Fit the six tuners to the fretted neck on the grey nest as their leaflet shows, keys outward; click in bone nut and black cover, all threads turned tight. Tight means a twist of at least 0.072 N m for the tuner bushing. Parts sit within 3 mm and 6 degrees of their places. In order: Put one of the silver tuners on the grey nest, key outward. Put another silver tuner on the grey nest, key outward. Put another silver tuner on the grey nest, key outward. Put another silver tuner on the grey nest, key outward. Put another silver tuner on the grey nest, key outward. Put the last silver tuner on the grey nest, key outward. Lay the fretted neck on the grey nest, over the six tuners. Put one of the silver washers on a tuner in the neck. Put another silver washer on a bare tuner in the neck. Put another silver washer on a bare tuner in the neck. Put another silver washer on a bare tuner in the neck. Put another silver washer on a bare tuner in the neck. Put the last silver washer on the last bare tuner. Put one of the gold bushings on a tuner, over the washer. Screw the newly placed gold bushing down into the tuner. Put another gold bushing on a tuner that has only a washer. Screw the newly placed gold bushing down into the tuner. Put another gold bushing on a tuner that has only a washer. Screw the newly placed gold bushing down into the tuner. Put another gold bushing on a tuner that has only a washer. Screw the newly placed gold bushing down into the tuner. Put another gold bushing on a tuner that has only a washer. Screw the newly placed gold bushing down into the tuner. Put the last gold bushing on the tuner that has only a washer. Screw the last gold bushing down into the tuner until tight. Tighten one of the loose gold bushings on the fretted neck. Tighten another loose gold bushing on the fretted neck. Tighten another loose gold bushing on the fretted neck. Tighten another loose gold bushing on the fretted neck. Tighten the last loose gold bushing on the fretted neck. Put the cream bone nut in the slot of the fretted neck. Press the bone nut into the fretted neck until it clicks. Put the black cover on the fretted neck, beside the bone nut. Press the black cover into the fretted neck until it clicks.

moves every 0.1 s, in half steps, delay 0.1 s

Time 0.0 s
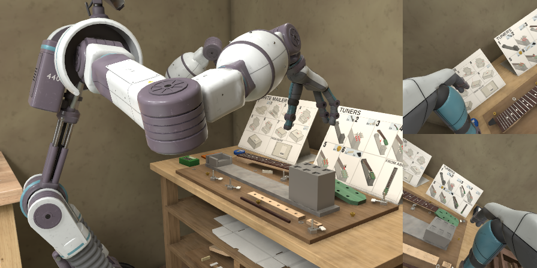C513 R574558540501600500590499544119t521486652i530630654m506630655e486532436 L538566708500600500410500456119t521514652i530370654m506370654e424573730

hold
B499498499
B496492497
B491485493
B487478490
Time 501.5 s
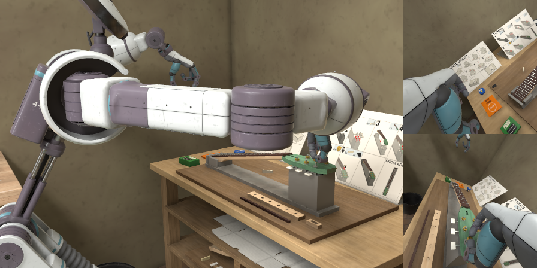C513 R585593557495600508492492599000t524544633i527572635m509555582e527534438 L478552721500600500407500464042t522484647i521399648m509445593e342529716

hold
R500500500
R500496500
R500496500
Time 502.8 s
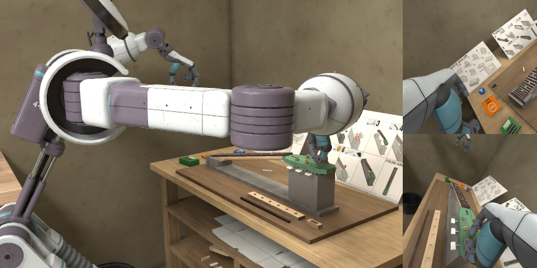C513 R585593557495600508492492599000t524544633i527572635m509555582e527534438 L478552721500600500407500464042t522484647i521399648m509445593e342529716

hold
R500500500
R500494500
R500492500
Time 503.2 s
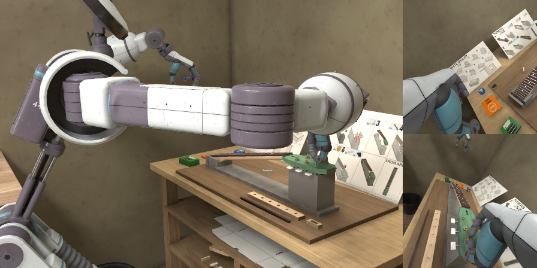C513 R585593557495600508493492599000t524543633i527572635m509555582e527534438 L478552721500600500407500464042t522484647i521399648m509445593e342529716

R500492500
R500494500
hold
hold
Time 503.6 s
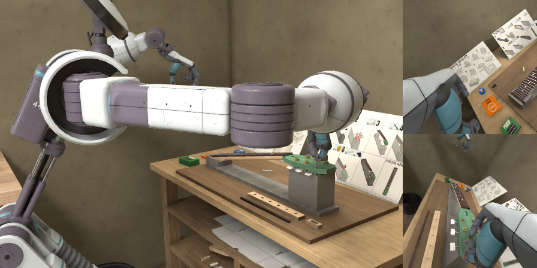C513 R585591557495600508492492599000t524544633i527572635m509555582e527533438 L478552721500600500407500464042t522484647i521399648m509445593e342529716

hold
R500502500502500502500
R500504502504500504500
R502506500
R500506500
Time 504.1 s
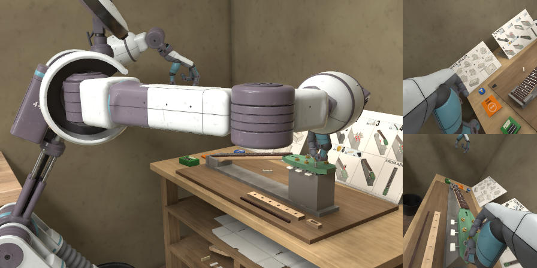C513 R585592557493599509493491599000t524544633i527572635m509555582e527534438 L478552721500600500407500464042t522484647i521399648m509445593e342529716

R500508500500500502500
R500508500
R500506500
hold
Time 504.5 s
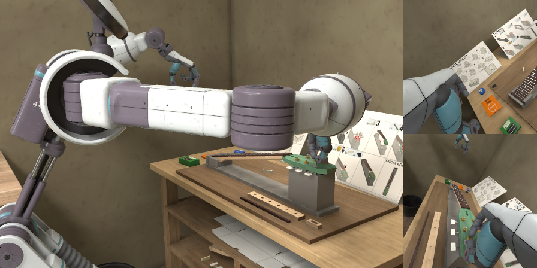C513 R585593557492599509493490599000t524544633i527572635m509555582e527535439 L478552721500600500407500464042t522484647i521399648m509445593e342529716

hold
hold
R500506500
R500512500
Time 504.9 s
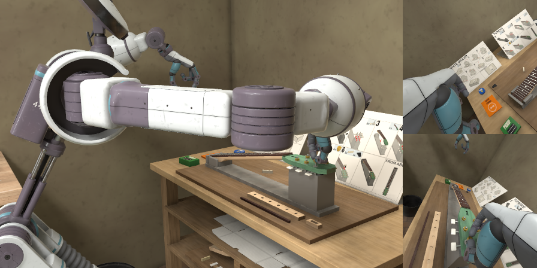C513 R585593557492599509493490599000t524544633i527572635m509555582e527535439 L478552721500600500407500464042t522484647i521399648m509445593e342529716

R500512500
R500510500
R500508500
Rt501503499i500497499m500500499
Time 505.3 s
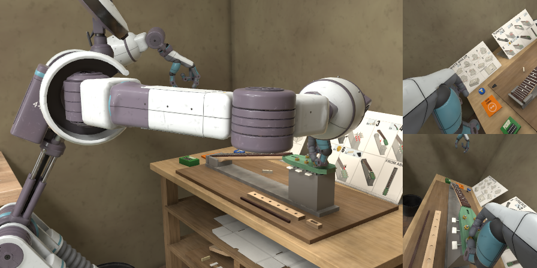C513 R585595557492599509493490599000t524544633i527572635m509555582e527536439 L478552721500600500407500464042t522484647i521399648m509445593e342529716

R500504500500502500500t500501500i500499500
Rt500499500i500501500m500500501
Rm500500501
R500500500t500499500i500502500
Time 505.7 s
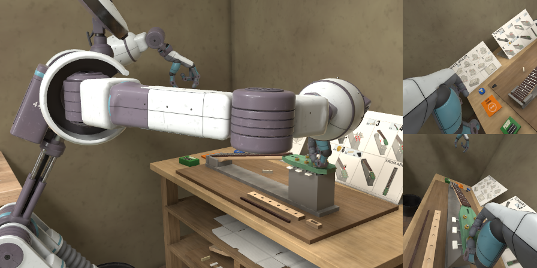C513 R585596557492599509494490599000t524543634i527572635m509555581e527536439 L478552721500600500407500464042t522484647i521399648m509445593e342529716

R500484500498504496500t500498500
R500468500497510492500t500496500i500503500e493476489
R500474500497514490500t500496500i499504500m500500503e491476487
R500492502497514492500m500499507e491486487
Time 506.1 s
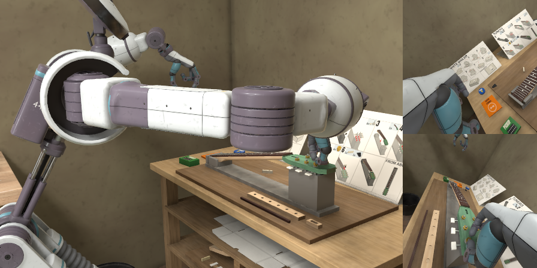C513 R585593557495600508497492600003t524541633i527574635m509555582e526534437 L478553721500600500407500464042t522484647i521399648m509445593e342529716

R500504502499508494500m500500507e495494491
Rm500500506
Rm500500504
hold
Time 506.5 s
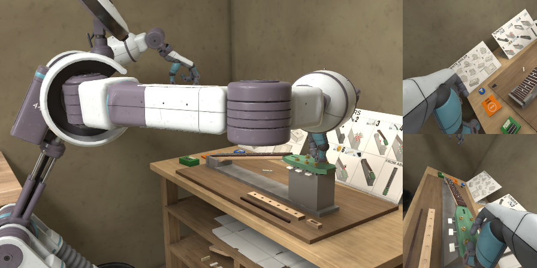C513 R586592557500600507503493600007t524538633i526577635m509554590e525532436 L478553721500600500407500464042t522484647i521399648m509445593e343530716

hold
R498500500m499500501
hold
R500506500i500501501
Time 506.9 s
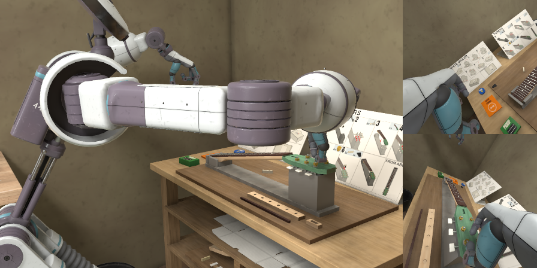C513 R586592557500600507503493600007t524538633i526577635m509554592e525532436 L478552721500600500407500464042t522484647i521399648m509445593e343530716

R500514500
R500518500
R500516500
R500508500
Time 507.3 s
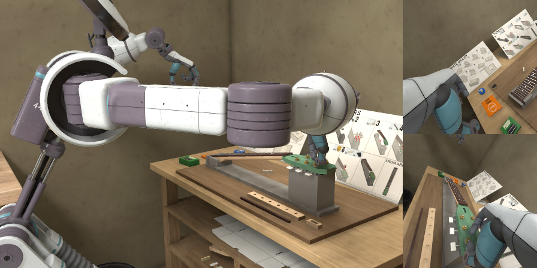C513 R585595557500600507503493600008t524538633i526578636m508554593e525533436 L478552721500600500407500464042t522484647i521399648m509445593e343530716

R500502500t500502500i500498500
R500500500500502500500t500505500i500494500
Rt500505500
R500500500500502500500t500504500i501494500
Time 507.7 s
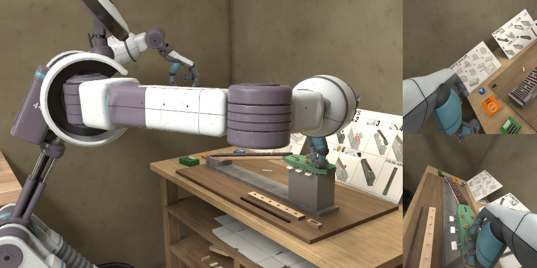C513 R585596557500600507503493600004t524540633i526576636m508554593e525533436 L478552721500600500407500464042t522484647i521399648m509445593e343530716

R500500498500508500500t500503500i501494500
R500500498500528500500t500498500i501494500
R498500498500548500500t500500499i500498498
R498502496500558500500t501503498i501497497m501500498e478476474
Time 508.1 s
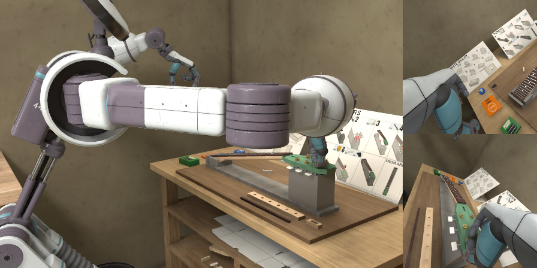C513 R586596557500600507513493599000t524543634i527570637m508554593e524532434 L478553721500600500407500464042t522484647i521399648m509445593e343530716

R498502496500560498500m501500496
R498500498500560498500t501504499i501495498
R496502500500560498500t500505499m500500496
R496502500498560498500t501505498i501494497m500500496
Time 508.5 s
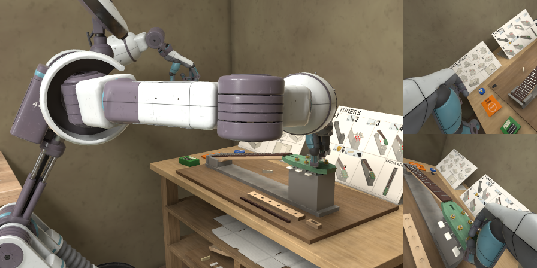C513 R586596556503600506553493585000t524543633i528570636m509554589e521528430 L478552721500600500407500464042t522484647i521399648m509445593e342529716

R496500500498562498500m500500496
R496500500498568498500t501506497i501493496m500500496
R496500500498576498500i501492496m500500496
R496500502498582498500
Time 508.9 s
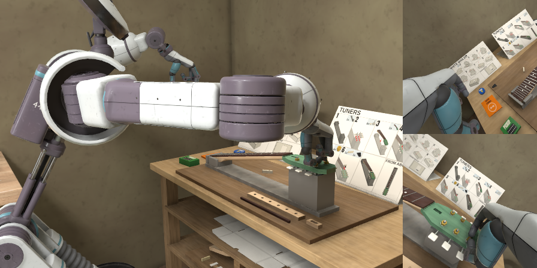C513 R585596556505600504585494552000t524543633i528570636m509554584e522529432 L478552721500600500407500464042t522484647i521399648m509445593e343529716

R496500502498590498500t501507497m500501497e552498573
R496500502496596498500
R496500504496602498500e564498612
R496500504496594500500t501505498i501494497
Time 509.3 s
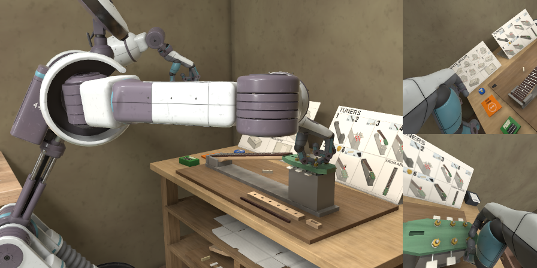C513 R585596555507600501599494490000t524543633i527570636m509555580e532530445 L478553721500600500407500464042t522484647i521399648m509445593e343529716

R496500504494560499500t500501499i500498499
R498500504494524499500t500499500i500501500m500500501
hold
R498500500t500498500i500501500
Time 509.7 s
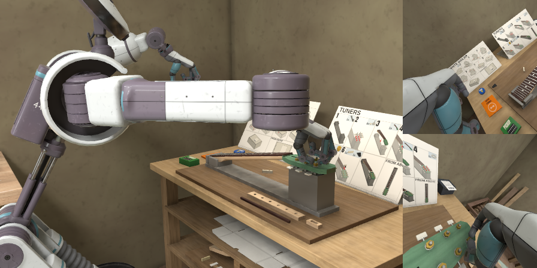C513 R584596556507600497584493447000t524543633i527570637m509555580e539531460 L478553721500600500407500464042t522484647i521399648m509445593e343529716

Ri500502500
Rt501496500i500504500
Rt501498500i500505499m500499504
Rt501500500i499503499m500500507
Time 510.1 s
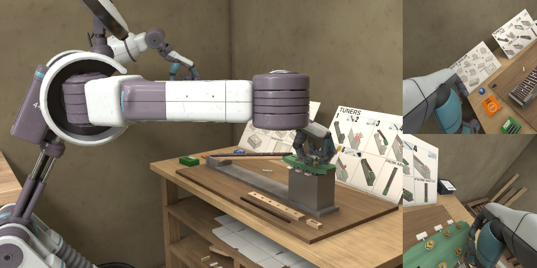C513 R584596556506600496584492447003t524541633i527573637m509555581e539531460 L478552721500600500407500464042t522484647i521399648m509445593e343529716

R500500500500474500500t500501500m500499509e488492475
R502502498500432502500m500500507
R500502496502406502500e446494393
R501502494504398500500m500500502
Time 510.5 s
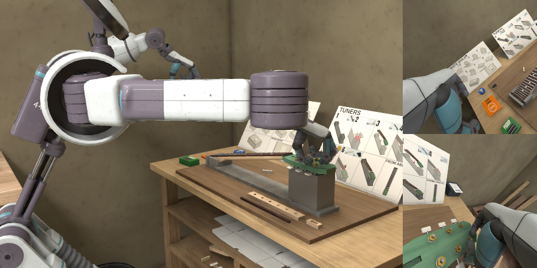C513 R584596556506600496594493467004t524540633i526576636m509554590e537530454 L478553721500600499407500464042t522484647i521399648m509445593e343529716

R502498496504402500500i500499500e437500400
R504498498504408500500
R504498502504416500500e455490440
R504502500504426502500m499501501
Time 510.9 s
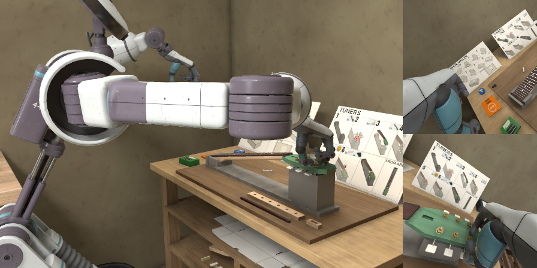C513 R585596556507600500593494536004t524540633i526576636m509554592e525530435 L478552720500600500407500464042t522484647i521399648m509445593e342529716

R504498500506434503500e478488474
R502500498504438502500
R504498500504440500500
R504502502504442502500
